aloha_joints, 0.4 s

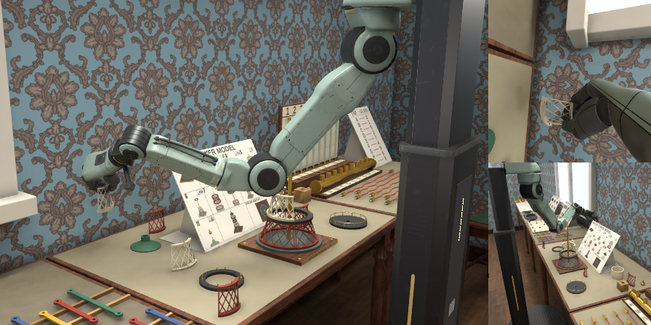R joints -43 33 78 -46 -73 -11, 706 340 949, 44 -61 -65, 82 57 2, 0, tips 20 47 148, 30 63 149, 8 66 149, -14 51 67. Torso joints 627. Base. Camera -468 1251 1348, 58 -78 -22, -80 -60 1
[-0.750, 0.580, 1.366, -0.799, -1.266, -0.189, 0.00, 0.020, 0.047, 0.148, 0.030, 0.063, 0.149, 0.008, 0.066, 0.149, -0.014, 0.051, 0.067, 0.627, 0.000, 0.000, 0.000]

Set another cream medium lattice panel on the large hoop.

[-0.750, 0.578, 1.370, -0.800, -1.267, -0.190, 0.00, 0.022, 0.062, 0.142, 0.029, 0.059, 0.147, 0.007, 0.060, 0.146, -0.014, 0.051, 0.067, 0.627, -0.089, 0.000, -0.001]
